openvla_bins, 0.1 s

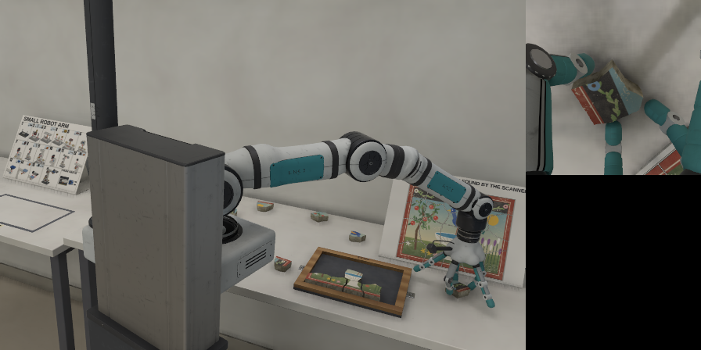R 555 315 1373, -6 94 33, 75 -18 64, 64, tips 0 -40 147, 111 -36 131, 23 33 146, -24 33 147, -111 -36 131. Base. Camera 746, 5 -94 -33

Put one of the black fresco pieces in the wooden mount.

128 128 128 128 128 128 92 128 130 128 128 128 128 126 126 128 130 126 128 128 128 128 128 128 128
